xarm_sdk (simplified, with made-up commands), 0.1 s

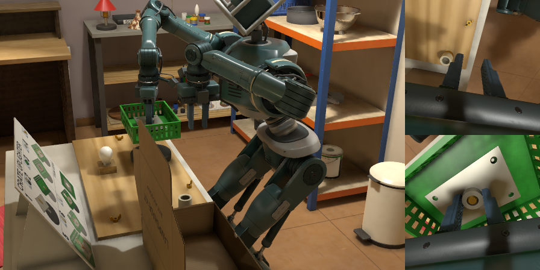R 411 5 899, 1 0 -100, 36 93 0, 31. L 334 270 971, 1 -1 -100, -100 2 -1, 30. Base. Camera 783 1568 1522, -31 -87 -39, -94 34 0
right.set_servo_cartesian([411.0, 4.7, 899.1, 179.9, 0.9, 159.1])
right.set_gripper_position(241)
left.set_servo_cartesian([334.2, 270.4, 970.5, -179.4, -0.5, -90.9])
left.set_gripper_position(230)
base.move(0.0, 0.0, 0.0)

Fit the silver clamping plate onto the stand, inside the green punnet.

right.set_servo_cartesian([411.0, 4.7, 895.1, 179.9, 0.9, 159.2])
right.set_gripper_position(184)
left.set_servo_cartesian([333.9, 270.5, 970.5, -179.4, -0.5, -90.9])
